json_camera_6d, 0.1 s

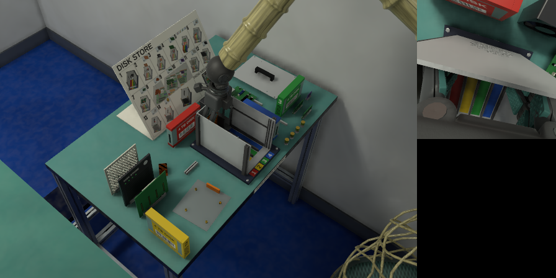R 26 -69 1474, -4 61 79, 64 -59 49, 79. Base. Camera 1187, 0 -64 -77
{"arm": {"position": [0.026, -0.069, 1.474], "rotation": [-0.769, -0.526, 0.362, 0.638, -0.595, 0.489], "gripper": 0.079}, "base": [0.000, 0.000, 0.000]}

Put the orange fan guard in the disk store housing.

{"arm": {"position": [0.026, -0.066, 1.478], "rotation": [-0.769, -0.527, 0.362, 0.638, -0.594, 0.490], "gripper": 0.069}, "base": [0.000, 0.000, 0.000]}
